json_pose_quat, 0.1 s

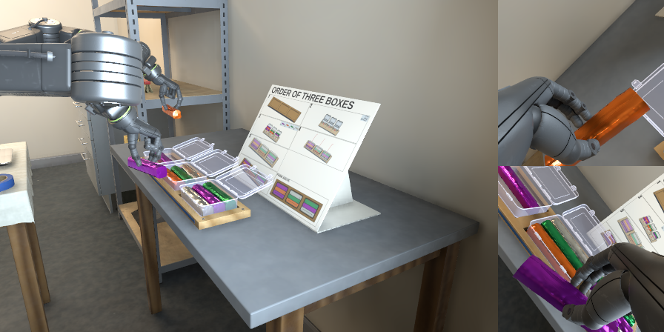R 413 -97 114, 0 -1 -100, 96 27 0, 22, tips 13 21 105, 20 56 106, 5 56 106, -9 36 47, -18 35 43. L 612 283 173, 0 0 -100, -100 4 0, 22, tips 13 -20 104, 20 -55 105, 5 -55 105, -9 -35 47, -18 -35 43. Base. Camera 195 -986 391, 47 82 -32, 87 -50 -1
{"right": {"position": [0.413, -0.097, 0.114], "rotation": [0.003, 0.605, 0.796, -0.002], "gripper": 0.022, "thumb": [0.013, 0.021, 0.105], "index": [0.020, 0.056, 0.106], "middle": [0.005, 0.056, 0.106], "ring": [-0.009, 0.036, 0.047], "little": [-0.018, 0.035, 0.043]}, "left": {"position": [0.612, 0.283, 0.173], "rotation": [0.001, 0.691, -0.723, 0.001], "gripper": 0.022, "thumb": [0.013, -0.020, 0.104], "index": [0.020, -0.055, 0.105], "middle": [0.005, -0.055, 0.105], "ring": [-0.009, -0.035, 0.047], "little": [-0.018, -0.035, 0.043]}, "base": [0.000, 0.000, 0.000]}

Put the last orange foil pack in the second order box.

{"right": {"position": [0.415, -0.099, 0.113], "rotation": [0.001, 0.605, 0.796, -0.001], "gripper": 0.007, "thumb": [0.015, 0.038, 0.101], "index": [0.019, 0.047, 0.103], "middle": [0.005, 0.048, 0.102], "ring": [-0.009, 0.035, 0.047]}, "left": {"position": [0.614, 0.281, 0.173], "rotation": [0.001, 0.691, -0.723, -0.001], "gripper": 0.007, "thumb": [0.014, -0.035, 0.100], "index": [0.019, -0.046, 0.103], "middle": [0.005, -0.047, 0.102], "ring": [-0.009, -0.036, 0.047], "little": [-0.018, -0.034, 0.043]}, "base": [-0.003, 0.004, -0.002]}
